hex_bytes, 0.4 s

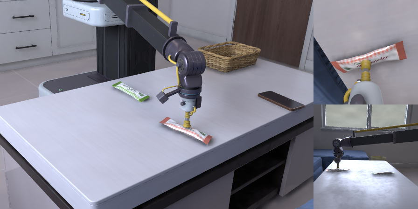R 114 502 1001, 1 100 -2, -68 2 73, 40. Camera 528, 2 40 92, 100 -5 0

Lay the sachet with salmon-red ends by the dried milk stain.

7E57FE89D7C87FE7FD000
